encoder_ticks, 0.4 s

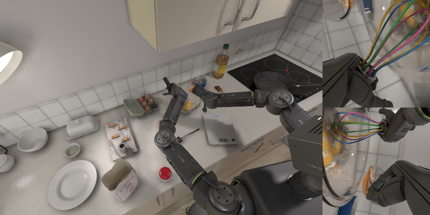R joints 100 4 -114 71 28 -54 42, 714 30 121, 69 -45 -56, 64 74 20, 0, tips 15 31 105, 17 43 106, 4 40 103, -10 41 102, -22 46 92. L joints 76 27 -70 63 28 -50 -20, 776 224 105, 57 62 -54, -70 71 7, 9, tips 13 -2 105, 17 -25 71, 5 -23 65, -7 -20 62, -14 -28 82. Torso joints 678. Base. Camera 10 398 836, 65 -11 -75, -20 -98 -4
3183,2090,747,2856,2368,1435,2521,0,15,31,105,17,43,106,4,40,103,-10,41,102,-22,46,92,2911,2352,1251,2767,2363,1483,1820,9,13,-2,105,17,-25,71,5,-23,65,-7,-20,62,-14,-28,82,678,0,0,2048

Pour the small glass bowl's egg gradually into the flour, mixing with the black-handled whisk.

3188,2059,708,2855,2325,1393,2511,0,16,55,95,16,28,100,3,38,102,-10,40,101,-24,44,91,2912,2352,1251,2767,2364,1482,1820,9,12,-3,105,16,-25,69,6,-24,64,-7,-20,60,-13,-27,81,679,0,0,2048
